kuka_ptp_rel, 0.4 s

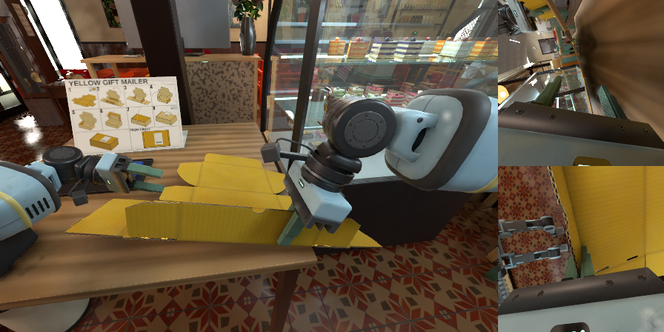R joints 135 41 -85 114 112 -78 -17, 445 -87 120, -10 37 -92, 100 3 -10, 3. L joints 110 39 -71 55 148 -79 163, 652 192 95, -4 -96 -27, 36 24 -90, 70. Torso joints 269. Base. Camera 243 -7 408, 82 -7 -56, -9 -100 0

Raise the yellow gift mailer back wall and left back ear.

R: PTP_REL {A1 0.61, A2 -0.20, A3 0.41, A4 -0.06, A5 0.54, A6 -0.46, A7 0.39}
R: GRIP(0.9)
L: PTP_REL {A1 -2.40, A2 -11.21, A3 1.93, A4 -7.43, A5 0.70, A6 -4.72, A7 -4.51}
L: GRIP(29.6)
SET_torso({t1 -1.0})
